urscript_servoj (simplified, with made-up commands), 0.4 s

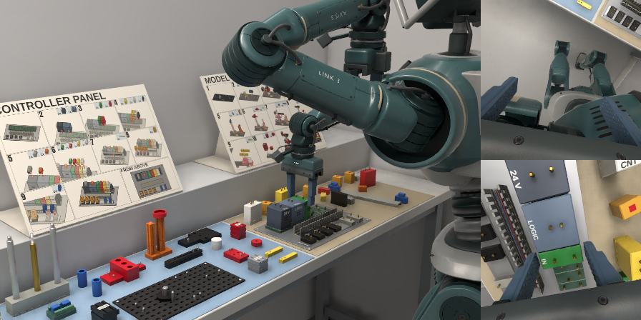R joints 78 37 -97 102 -103 78 169, 438 -135 868, 0 0 -100, 98 -21 0, 60. L joints 118 43 -56 140 -35 103 -70, 165 154 1195, 0 0 -100, 0 -100 0, 110. Torso joints 423. Base. Camera -240 1248 1416, 52 -81 -28, -84 -54 0
right: servoj([1.3655, 0.6384, -1.6986, 1.7752, -1.7891, 1.3575, 2.9557])
right: rq_move(116)
left: servoj([2.0650, 0.7572, -0.9851, 2.4423, -0.6039, 1.7953, -1.2193])
left: rq_move(0)
set_torso([0.423])
set_base([0.000, 0.000, 0.0000])

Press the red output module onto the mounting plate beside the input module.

right: servoj([1.3954, 0.6635, -1.6776, 1.8052, -1.7600, 1.3897, 2.9341])
left: servoj([2.0656, 0.7563, -0.9853, 2.4417, -0.6037, 1.7951, -1.2187])
